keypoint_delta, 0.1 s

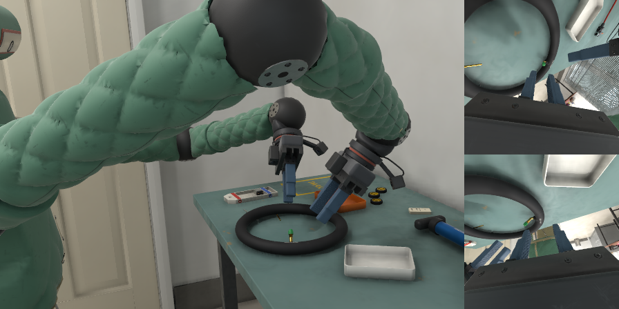R 152 337 865, -62 78 -4, 7 0 -100, 45. L 104 336 974, -8 73 -68, 11 -67 -74, 22. Camera 426, -2 24 97, 100 6 0

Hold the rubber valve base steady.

R499515502496496501495496501 L500507497493494496504497494
